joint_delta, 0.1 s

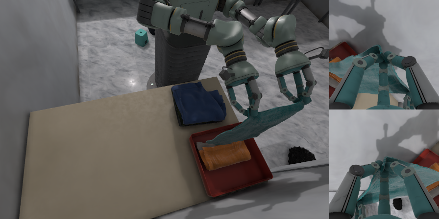R joints 123 17 -111 73 -139 63 57, 771 -93 477, 94 0 -34, -34 0 -94, 0, tips 0 -10 147, 4 5 146, -5 4 148. L joints 93 11 -52 72 53 -95 -108, 772 92 477, 94 0 -34, 34 0 94, 1, tips 0 8 148, 2 -7 146, -7 -6 148. Torso joints 309. Base. Camera 891 -416 897, -41 17 -90, 28 96 5

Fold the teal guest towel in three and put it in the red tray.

R500500500499500500500537t500528481i469480471m533480469 L500500500500500500500538t500471480i472522472m534522468 B500499500
